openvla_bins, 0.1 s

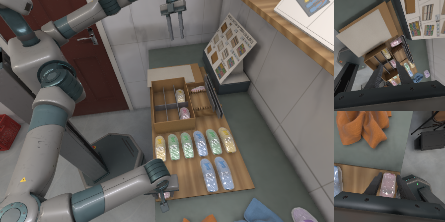R -11 359 706, 8 64 76, -99 13 0, 53. L 58 -414 923, 18 87 45, 92 1 -39, 48. Base. Camera 1631, -8 -64 -76

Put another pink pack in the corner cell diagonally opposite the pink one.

129 130 130 128 128 128 105 128 128 128 128 128 128 95 128 128 128
